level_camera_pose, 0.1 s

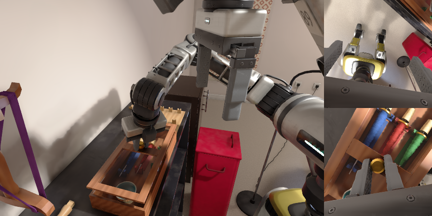R -64 370 461, -17 94 30, 88 0 47, 21. L 84 123 283, 0 100 0, -14 0 99, 110. Base. Camera 469, 0 47 88, 100 0 0
R484593365483594530588500547021 L521531321500600500486500599110 B500500500

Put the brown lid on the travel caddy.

R484594365484594530588500547000
